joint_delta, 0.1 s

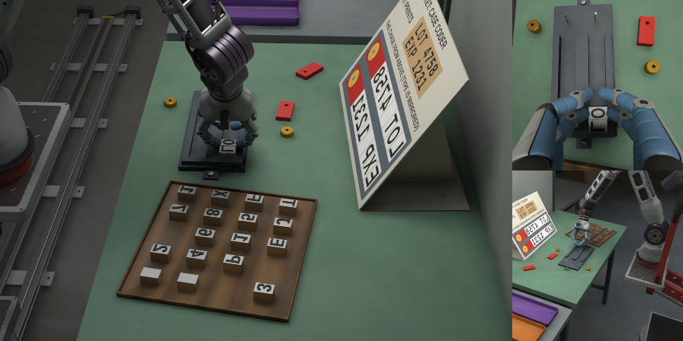R joints 4 26 124 40 40 -38, 739 73 46, -2 42 -91, 100 0 -2, 5, tips 18 -12 143, 18 8 142, -18 21 146, -18 -20 146. Torso joints 355. Camera 857 -1201 927, -4 80 -60, 100 5 -1

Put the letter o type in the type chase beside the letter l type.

R502495512518485476499t500499500i500500500m500488496r500512496
